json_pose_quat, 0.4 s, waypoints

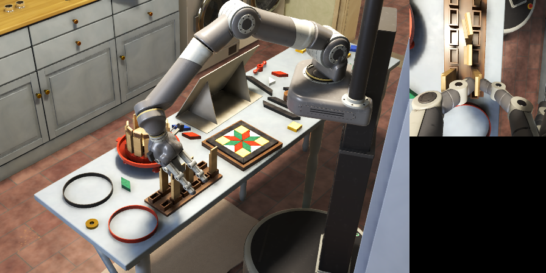R 491 401 918, -19 -20 -96, -88 46 8, 2, tips 0 -15 175, 30 117 163, 0 10 177, -30 117 164. Base. Camera -11 1821 2147, 22 -78 -58, -96 -27 1
{"arm": {"position": [0.491, 0.401, 0.918], "rotation": [0.133, 0.517, -0.845, 0.034], "gripper": 0.002, "thumb": [0.000, -0.015, 0.175], "index": [0.030, 0.117, 0.163], "middle": [0.000, 0.010, 0.177], "ring": [-0.030, 0.117, 0.164]}, "base": [0.000, 0.000, 0.000]}

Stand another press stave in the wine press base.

{"arm": {"position": [0.492, 0.401, 0.928], "gripper": 0.000, "thumb": [0.000, -0.002, 0.169], "index": [0.030, 0.104, 0.172], "middle": [0.000, -0.011, 0.167], "ring": [-0.030, 0.109, 0.170]}}
